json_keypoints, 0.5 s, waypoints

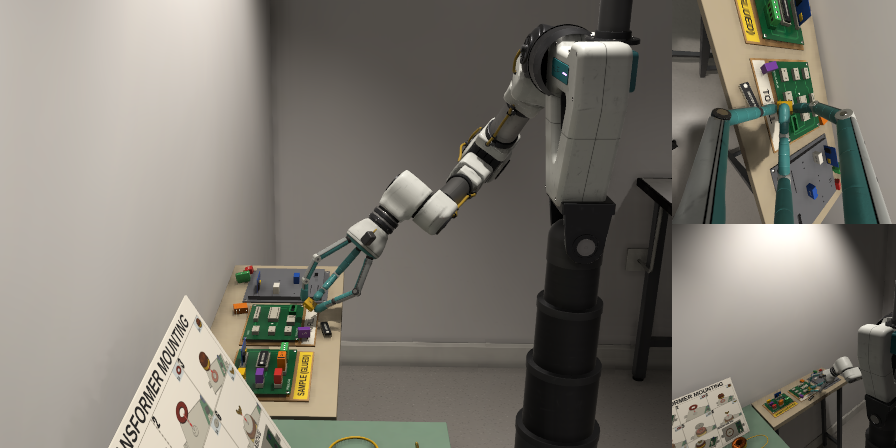R 494 -91 849, 65 27 -71, 66 -66 35, 24, tips 0 -18 200, 17 11 200, 16 -9 181. Base. Camera 401 1415 1537, 3 -94 -33, -100 -3 0
{"arm": {"points": [416.0, -123.3, 934.4, 478.9, -76.6, 840.9, 508.3, -105.9, 856.6], "thumb": [0.0, -17.6, 199.7], "index": [17.0, 10.5, 199.8], "middle": [15.9, -9.0, 181.0]}, "base": [0.0, 0.0, 0.000]}

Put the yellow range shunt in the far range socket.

{"arm": {"points": [468.7, -77.1, 949.3, 536.4, -57.8, 851.0, 558.6, -58.0, 870.7], "thumb": [0.0, -13.5, 198.7], "index": [11.8, 4.7, 197.7], "middle": [15.4, -8.9, 181.4]}, "base": [0.0, -0.1, 0.000]}
